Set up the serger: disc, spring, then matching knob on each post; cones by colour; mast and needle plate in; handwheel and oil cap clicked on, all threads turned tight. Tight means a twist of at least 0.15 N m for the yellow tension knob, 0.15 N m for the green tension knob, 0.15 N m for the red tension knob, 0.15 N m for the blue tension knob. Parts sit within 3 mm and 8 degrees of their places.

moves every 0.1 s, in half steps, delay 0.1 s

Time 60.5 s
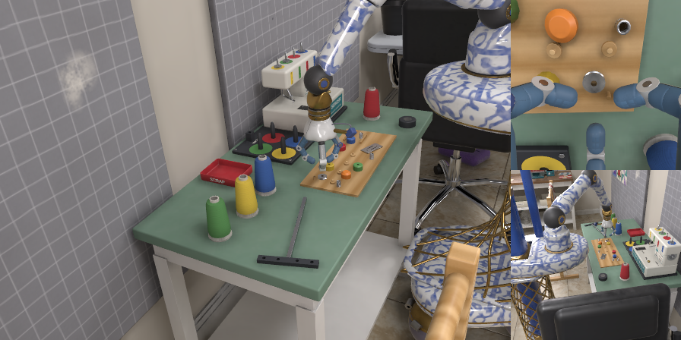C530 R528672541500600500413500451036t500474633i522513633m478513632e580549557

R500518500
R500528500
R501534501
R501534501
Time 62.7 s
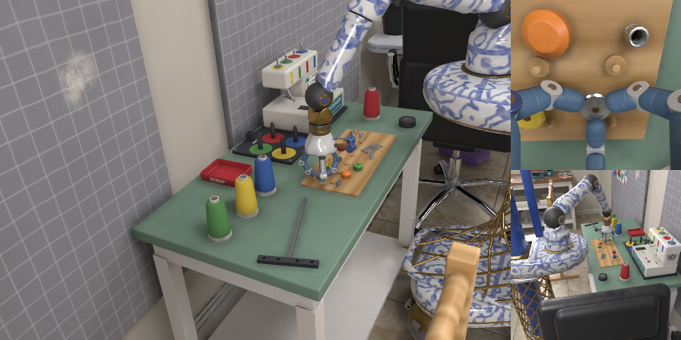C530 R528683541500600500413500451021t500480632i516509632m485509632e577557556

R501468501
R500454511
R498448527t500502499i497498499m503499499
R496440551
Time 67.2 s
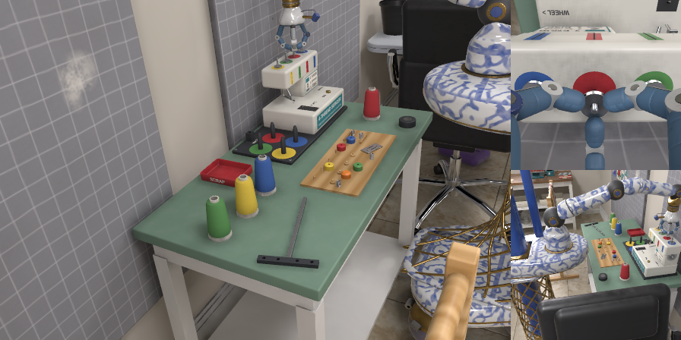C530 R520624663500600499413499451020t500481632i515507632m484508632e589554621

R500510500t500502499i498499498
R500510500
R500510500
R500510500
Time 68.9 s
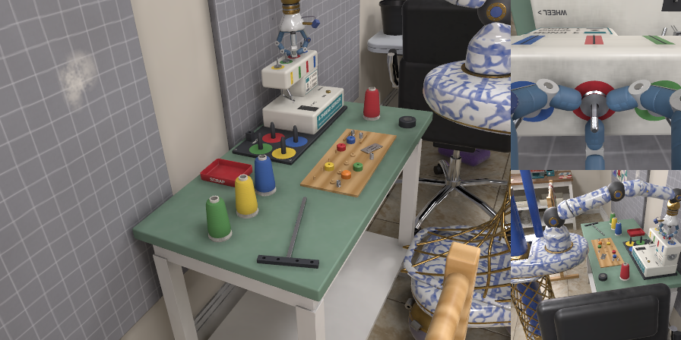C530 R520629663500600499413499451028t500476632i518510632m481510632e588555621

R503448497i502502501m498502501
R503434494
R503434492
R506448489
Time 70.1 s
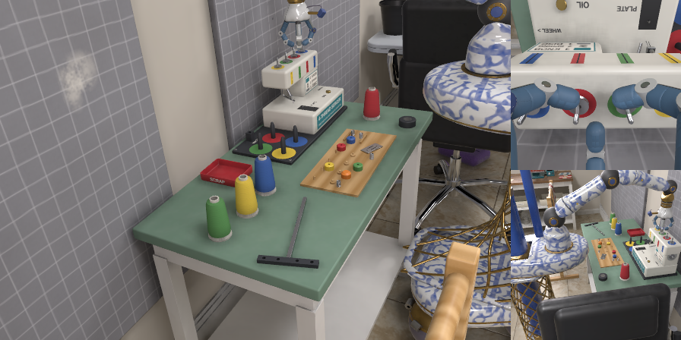C530 R525619654500600499413499451033t500476632i521512633m479512633e593540616

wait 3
Rt500499501
Rt500493507i506504506m494504506
Rt500477514i521512514m479513514
Rt500457515i534519515m466520515
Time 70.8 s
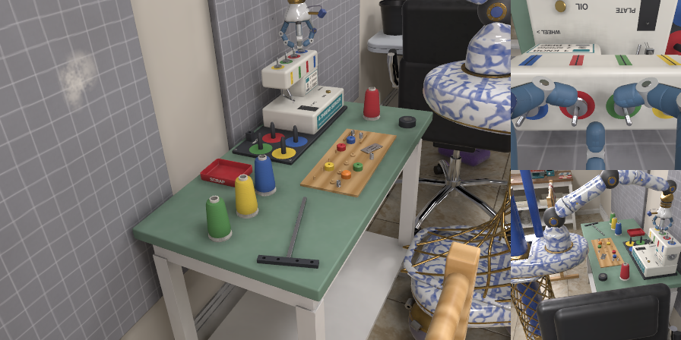C530 R525619654500600499413499451041t500471637i524514637m475514637e594540615

Rt500457508i538522508m462522508
Rt500466499i531518500m470517500
Rt500483497
hold
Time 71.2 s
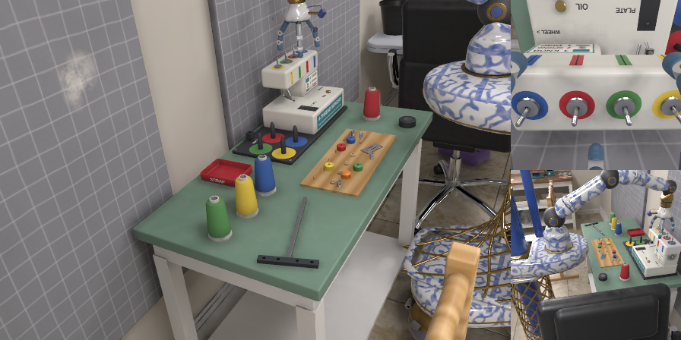C530 R525619654500600499413499451139t500422648i567539648m434538648e594540615

hold
R501484499t500506500i498499500m502499500
R505468490t500514500i493496500m507496500
R515460469i490494500m510494500
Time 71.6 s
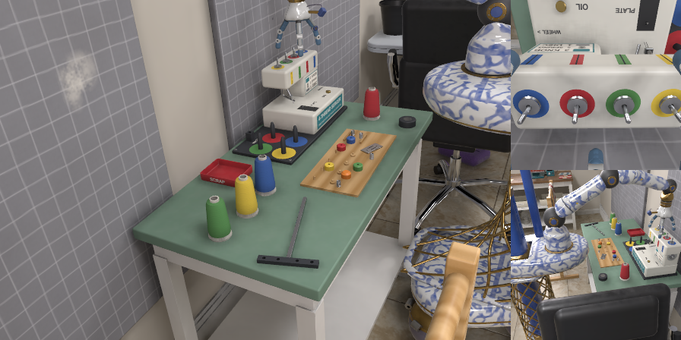C530 R525617654500600499413499451142t500422647i569540647m431540647e594539615

R527464444t500509499i491495499m509495499e528438460
R538476421t500505499i491495499m509495499
R545492408t500504500i491495500m509495500
R548506403t500504500i490494500m510494500
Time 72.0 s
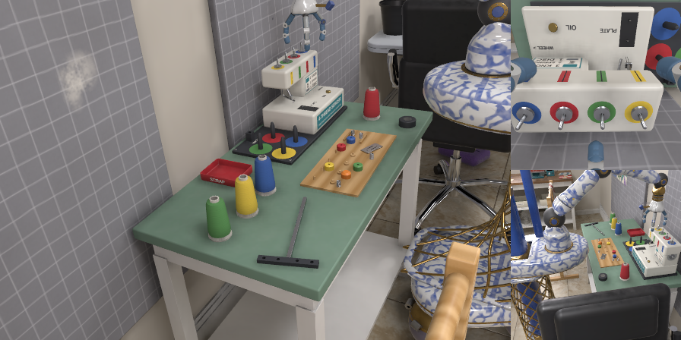C530 R532611638499600499413499451112t500435646i555532647m445532647e602524605

R548514403t500506500i489494500m511494500
R548522403t500508500i490494500m510494500
R547528404t500508500i490494500m510494500
R546534405t500508500i490494500m510494500
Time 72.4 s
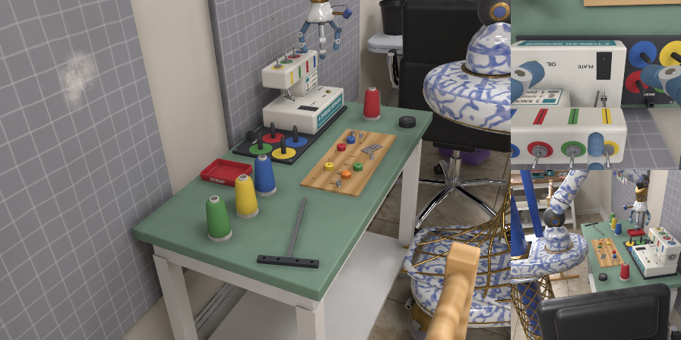C530 R541615620499600499413499451091t500442646i545526647m456525647e608516598

R544536407t500508500i490494500m510494500
R545540408t500508500i490494500m510494500
R545544408t500510500i489494500m510494500
R543546411500500500500t500512500i489494500m511494500
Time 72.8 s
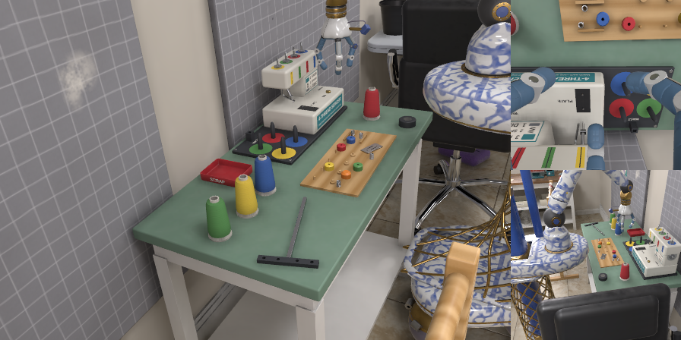C530 R550623601500600499413499451066t500452646i533519647m468518647e613511590

R542550414t500512500i489494500m511494500
R542554416t500512500i489494500m511494500
R541560418t500512500i495497500m505497500
R538566421t500512500i495497500m505497500
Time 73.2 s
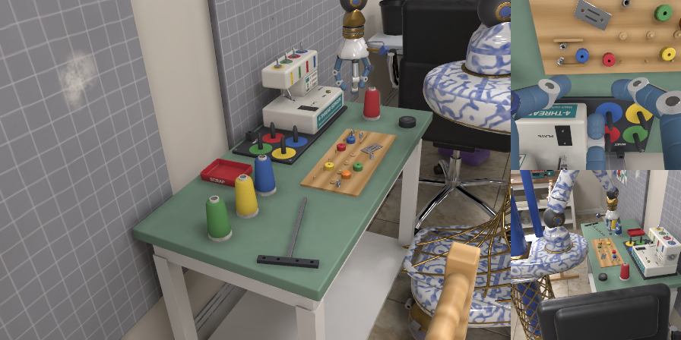C530 R559634583499600500413499451036t500468647i520512647m480511647e613510583

R536572425t500509500i499499499m501499499
R533578433t500502499i493496498m507496498
R529584443501500499500t500501500i499499500m501499500
R521584458t500501500i499500500m501500500
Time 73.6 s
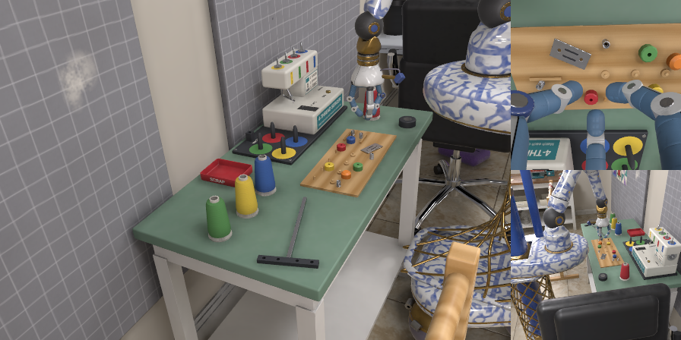C530 R566650568500600500413500451023t500477646i515509646m485509646e605515576

R514578474t500505499i497498498m503498498
R507560488t500503500i501501500m499501500
R503542497499500501500t500501499i498499499m502499499
R500522500t500500501i502501502m497502502
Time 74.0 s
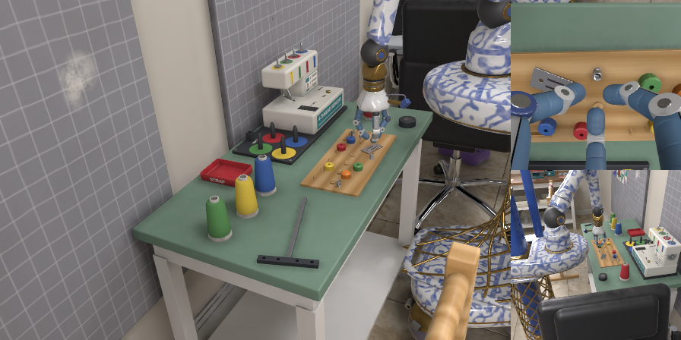C530 R568665562500600500413501451019t500480646i515509645m486508645e594525568

Rt500501500i499499500m501499500
Rt500504499i496497498m504497498
Rt500501500i501501500m498501500
Ri503502501m497502501
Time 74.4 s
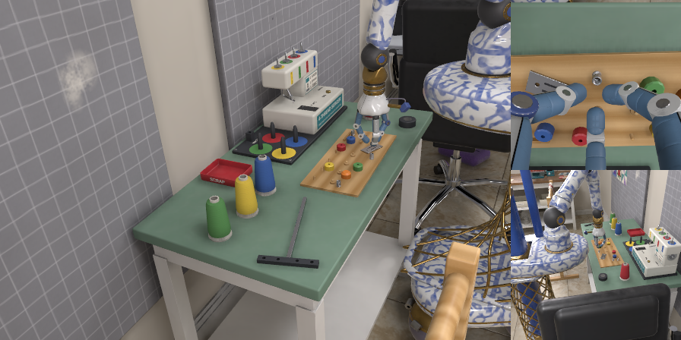C530 R568667562500600500413500451015t500482645i513507645m487507645e592527568

hold
R500500500
R500508497
R500518497
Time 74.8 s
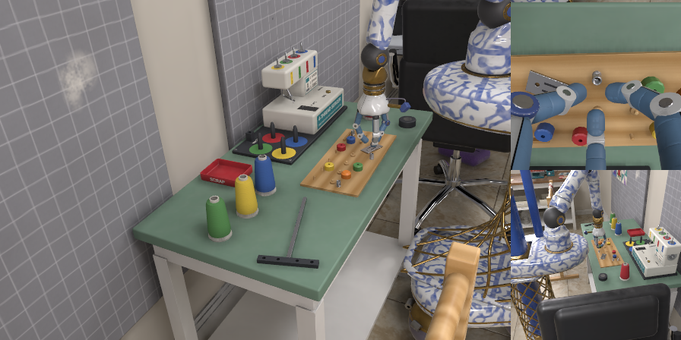C530 R568668562500600500413500451021t500482646i516509646m484509646e592527568

R500528497
R499534499
R499536499
R500534500
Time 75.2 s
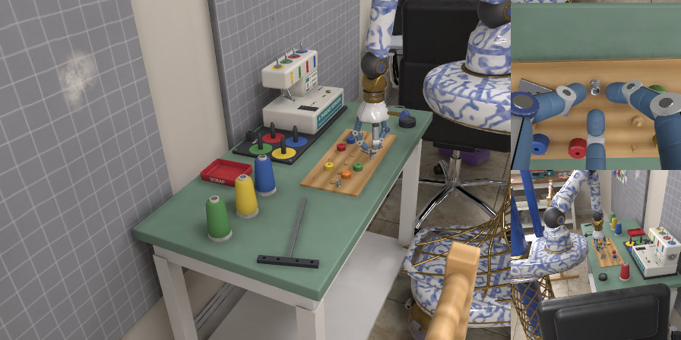C530 R568674562500600500413500451021t500482646i516510646m484509646e587533566

R500526500
R501516501
R500508500
hold
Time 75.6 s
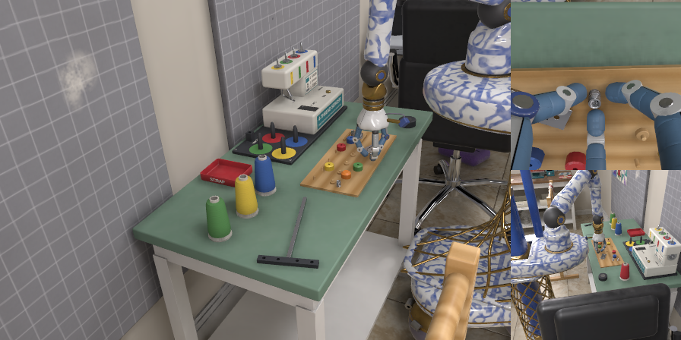C530 R568678562500600500413500451021t500482646i516510646m484509646e585536565

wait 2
Rt500504500i496498500m504498500
hold
Rt500504500i496498500m504498500
Rt500504500i496498500m504498500
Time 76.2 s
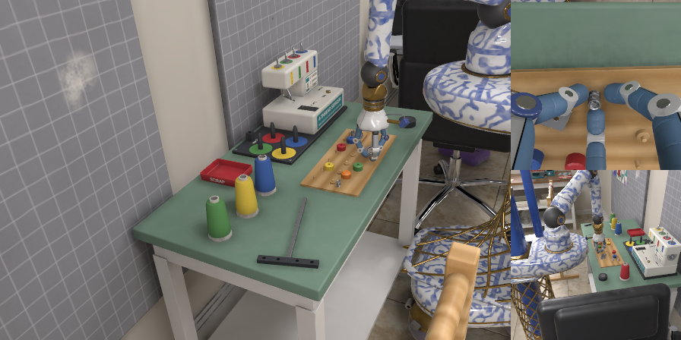C530 R568678562500600500413500451016t500484646i514508646m486508646e585536565

Rt500504500i496498500m504498500
Rt500504500i496497500m504497500
Rt500501500i499499500m501499500
Rt500503498i495497497m505497497
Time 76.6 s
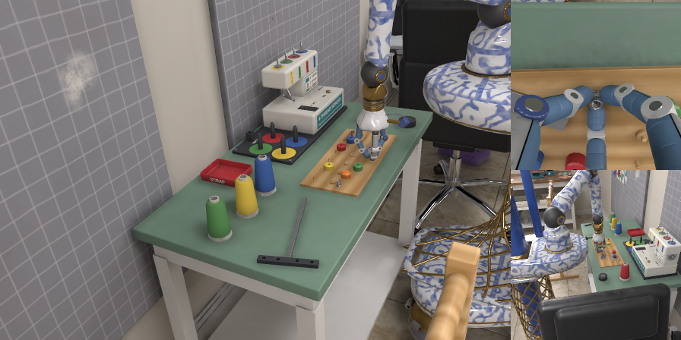C530 R568678562500600500413500451009t500488647i511506647m489507647e585536565

Rt500505497i493496495m507495495
hold
R500492500i494497497
R500476500m506496497
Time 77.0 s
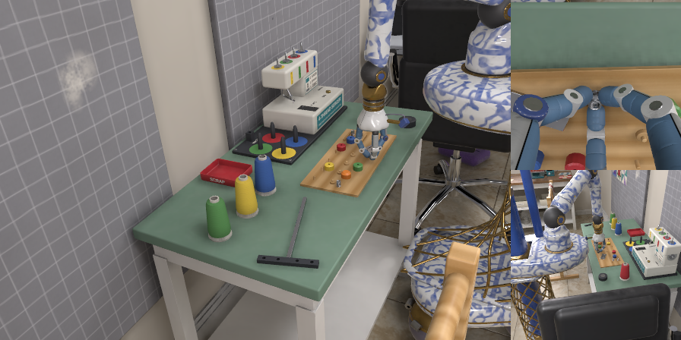C530 R568678562500600500413500451008t500488646i510506646m490506646e585536565

R497454506
R488436514
R476424528
R463420543
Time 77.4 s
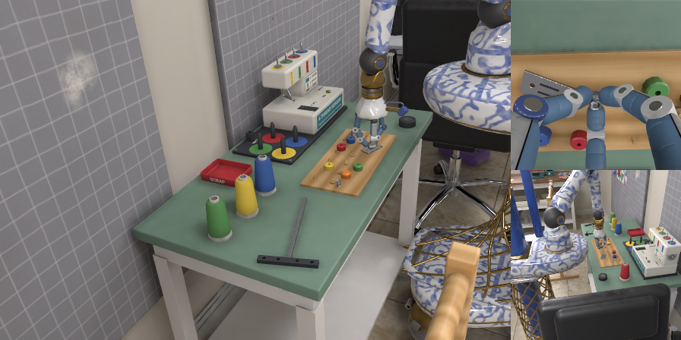C530 R566666565500600500413500451008t500488646i510506646m489506646e592527570

R454420554
R448424562
R446430565
R443434567
